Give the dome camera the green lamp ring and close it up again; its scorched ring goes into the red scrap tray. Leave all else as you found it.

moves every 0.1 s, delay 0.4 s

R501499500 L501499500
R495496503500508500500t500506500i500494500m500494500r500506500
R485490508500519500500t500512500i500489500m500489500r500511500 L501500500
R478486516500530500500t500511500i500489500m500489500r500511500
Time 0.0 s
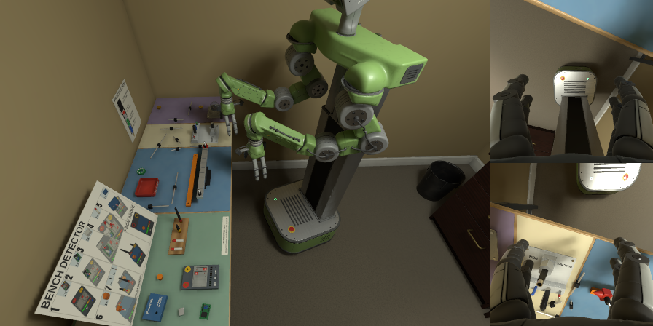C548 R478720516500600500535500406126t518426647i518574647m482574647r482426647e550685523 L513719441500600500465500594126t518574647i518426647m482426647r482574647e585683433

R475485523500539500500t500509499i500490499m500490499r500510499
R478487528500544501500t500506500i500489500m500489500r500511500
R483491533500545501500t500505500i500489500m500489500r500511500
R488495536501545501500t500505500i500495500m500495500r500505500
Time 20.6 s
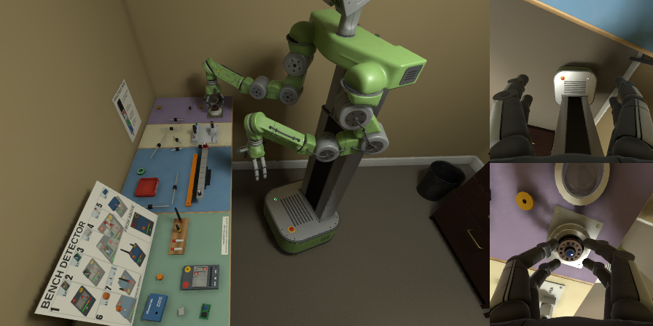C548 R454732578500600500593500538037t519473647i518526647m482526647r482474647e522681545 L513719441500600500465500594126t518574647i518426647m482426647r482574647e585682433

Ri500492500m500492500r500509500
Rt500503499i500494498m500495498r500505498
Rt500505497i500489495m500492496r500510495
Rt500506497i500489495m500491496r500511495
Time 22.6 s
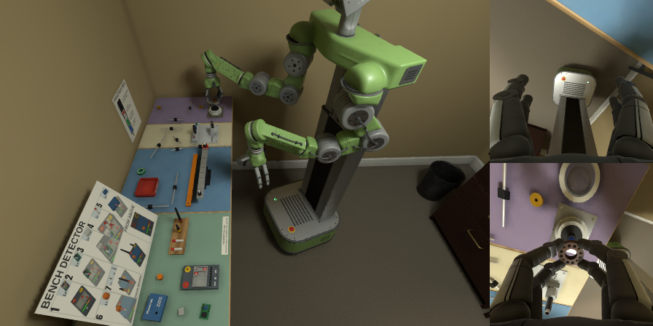C548 R454717575500600500594500535018t519483646i518517646m482517646r482482646e522675544 L513719427500600500450500587126t518574647i518426647m482426647r482574647e586682431

R506500445499517499500 L508499448499483501500
R505500445500517499500 L513499448499483500500
R505500445500517500500 L518500450499484500500
R505500446499517500500 L523500453499484500500
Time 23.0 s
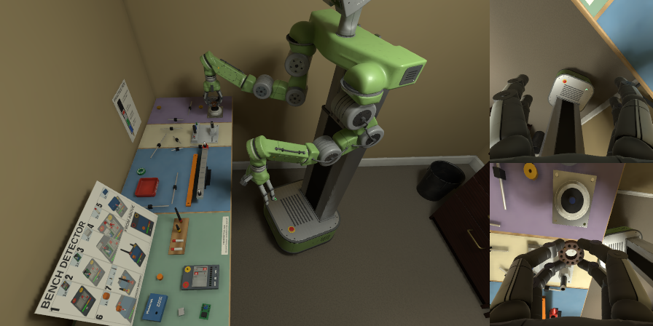C548 R456713558500600500599500517017t519483646i518516646m482517646r482483646e526674536 L514720406501600501432500574126t518574647i518426647m482426647r482574647e584682427

R506500446499517500500 L528499456499483500500
R505500446499517500500 L532499458499483500500
R505500447499517500500 L535499460499484499500
R505500447499517499500 L537500463499484499500
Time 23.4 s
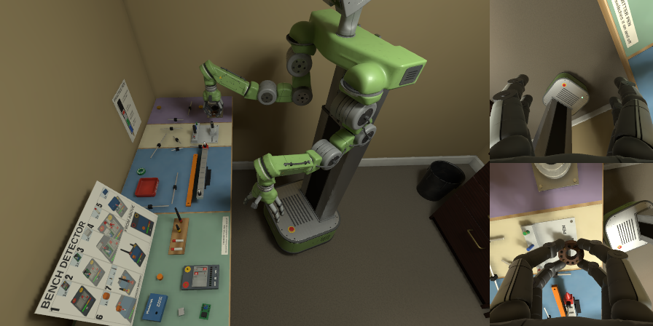C548 R459713531500600501599500488017t519483645i518516646m482516646r482483646e530677527 L521720382500600501415499552126t518574647i518426647m482426647r482574647e582682422

R505499446499517499500 L539500465499484500500
R505499446499517500500 L541500468499484500500
R505500447499517500500 L543499470500484499500
R504499448499517500500 L545499473500484499500
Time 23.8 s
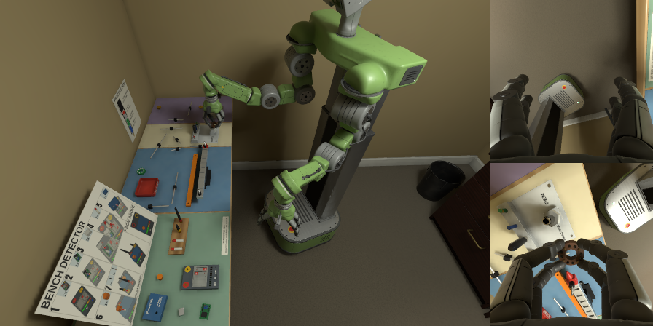C548 R461713508500600501593500463017t519483645i518516646m482516646r482483646e532679520 L536719364500600501404500529126t518574647i518426647m482426647r482574647e584682418

R505499448499517501500e493497479 L547499476499484499500
R505499447499517501500e493494478 L548499479499484499500
R505499447499517500500e491493476 L550499484499484500500
R504499448499517500500e490492474 L551500488500484500500
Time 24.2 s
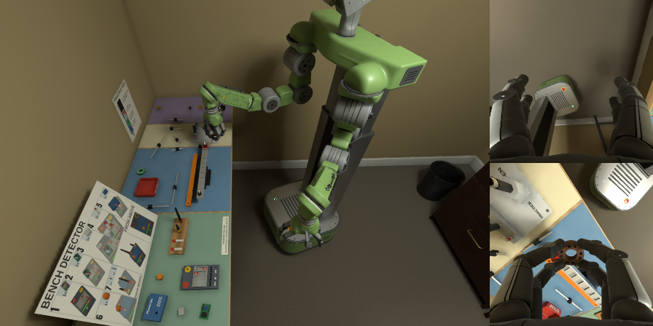C548 R464713484501600501580500440017t519483645i518516646m482516646r482483646e530678512 L554719350500600501400500504126t518574647i518426647m482426647r482574647e588681415

R504499448499517500500e491491473 L552500494500483499500
R504499448499517501500e491492472 L552499500500483499500
R504499448499517501500 L552499505500484499500
R504499450499516501500 L552499508500484499500
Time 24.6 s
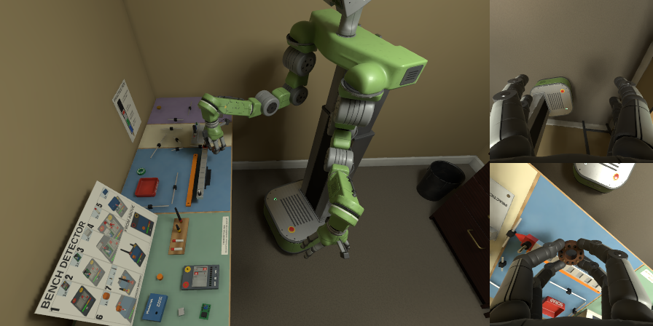C548 R466713461501600501562500422017t519483645i518516646m482516646r482483646e527675502 L576720342499600500402499480126t518574647i518426647m482426647r482574647e593682413

R503499458499514501500 L552499510500483499500
R502499470499511500500 L552499511500483499500
R501498485 L552499511500483499500
L550499511500484499500
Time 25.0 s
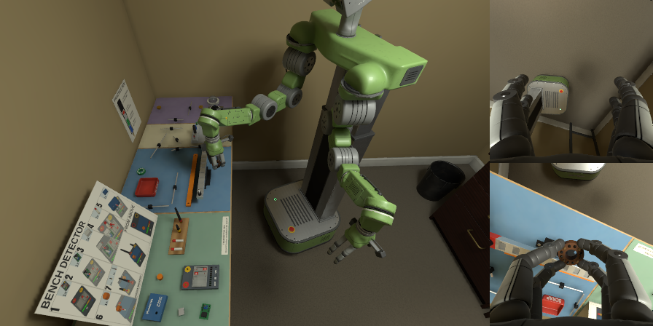C548 R469713437501600501541501409017t519483645i518516646m482516646r482483646e524672489 L599719343499600500410499456126t518574647i518426647m482426647r482574647e597682415

R500499502499500501500t500505498i500492497m500492497r500509497 L541499510500487499500
L530499508500490499500
L516499504500494499500
Rm500491497
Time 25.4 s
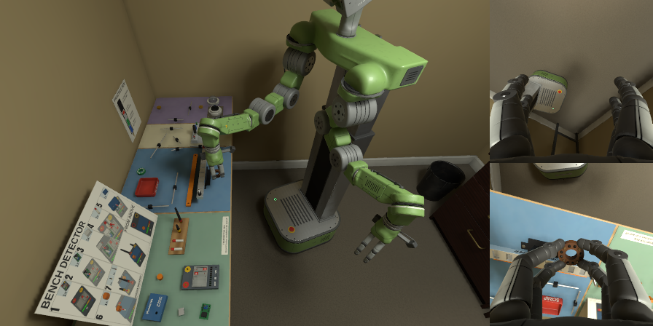C548 R470713425501600501529501404017t519483645i518516646m482516646r482483646e521670479 L621720348499600500425499434126t518574647i518426647m482426647r482574647e601682418

hold
L500499501
hold
hold
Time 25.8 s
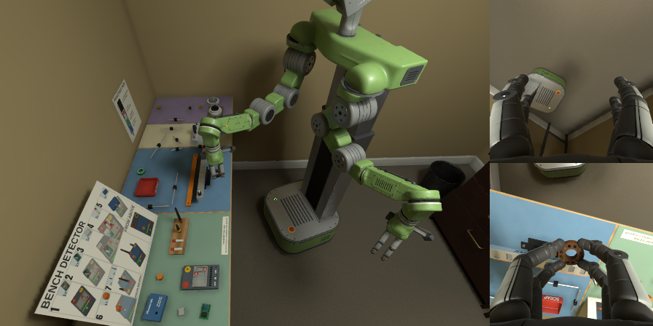C548 R470713426500600500529500404018t519483645i518517646m482517646r482483646e521671480 L632719350500600500434500425126t518574647i518426647m482426647r482574647e604681418

R501499502 L501499502
R500500503 L501499502
hold
hold
L501499501
